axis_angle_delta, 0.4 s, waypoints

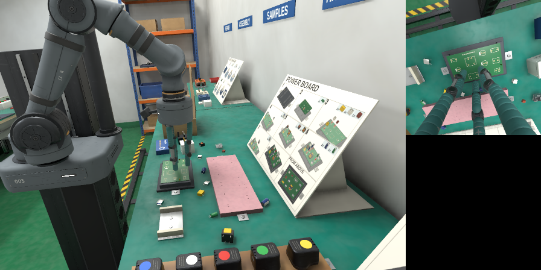R 108 412 54, -3 -3 -100, -88 -48 4, 34. Base. Camera 775 440 396, -93 7 -36, 10 99 -7

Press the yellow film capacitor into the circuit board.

position: 1.7 0.7 0.0; rotation: -0.05 -0.03 -1.00 36.5
base: 0.0 0.0 0.0
